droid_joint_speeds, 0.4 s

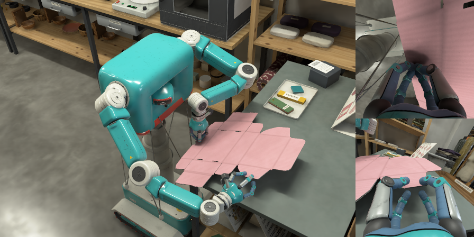R joints 51 30 -22 44 132 -74 24, 623 -169 96, 18 98 0, 87 -16 -46, 31, tips 0 -23 122, 21 0 122, 0 21 122, -21 0 122. L joints 75 20 -79 118 71 -91 -30, 274 12 -15, 1 1 -100, 78 62 1, 0, tips 0 6 123, 8 0 122, 0 -7 122, -8 0 122. Torso joints 368. Base. Camera 1015 -1046 1206, -48 59 -65, 80 59 -6

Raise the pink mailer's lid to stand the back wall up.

[0.07, -0.15, -0.03, -0.01, -0.08, 0.14, 0.03, 0.72, 0.000, -0.003, 0.003, 0.009, 0.000, 0.003, 0.000, 0.006, 0.003, -0.006, 0.000, 0.003, 0.00, 0.00, 0.00, 0.00, 0.00, 0.00, 0.00, 1.00, 0.000, 0.000, 0.000, 0.000, 0.000, 0.000, 0.000, 0.000, 0.000, 0.000, 0.000, 0.000, 0.000, 0.000, 0.000, 0.000]
